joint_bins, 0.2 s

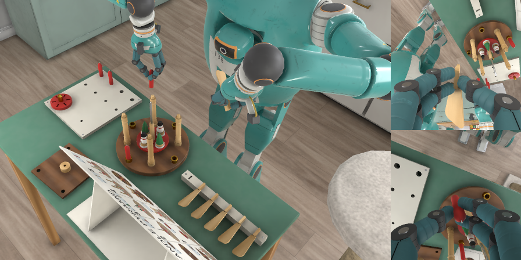R joints 80 67 -54 130 97 -93 -29, 346 -165 174, -1 7 -100, -33 94 7, 1, tips 0 -10 145, 12 11 147, -12 6 146. L joints 104 70 -68 87 -45 98 13, 432 174 337, -29 -41 -86, 81 -59 0, 1, tips 0 10 145, 12 -8 146, -12 -8 147. Torso joints 470. Base. Camera 1012 501 976, -54 -39 -75, -62 78 4

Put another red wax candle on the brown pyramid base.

148 98 120 108 129 121 146 0 128 128 128 128 127 127 128 129 128 128 128 128 128 128 128 128 0 128 128 128 128 128 128 128 128 128 128 128 128 128
